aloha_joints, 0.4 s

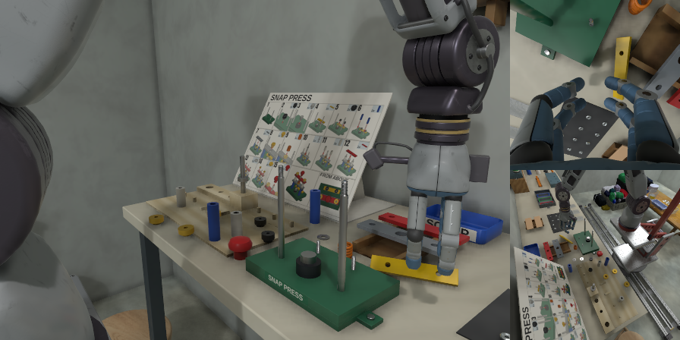R joints 11 27 117 0 37 -39, 769 -94 885, 0 0 -100, 88 47 0, 29, tips 18 -22 146, 18 22 147, -18 22 147, -18 -23 147. Torso joints 374. Camera 325 -316 1104, 57 79 -22, 81 -59 -2
[0.197, 0.469, 2.034, 0.005, 0.643, -0.686, 0.23, 0.018, -0.022, 0.146, 0.018, 0.022, 0.147, -0.018, 0.022, 0.147, -0.018, -0.023, 0.147, 0.374]

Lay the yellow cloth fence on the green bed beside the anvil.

[0.197, 0.508, 2.010, -0.001, 0.625, -0.681, 0.23, 0.018, -0.022, 0.146, 0.018, 0.022, 0.147, -0.018, 0.022, 0.146, -0.018, -0.023, 0.147, 0.374]
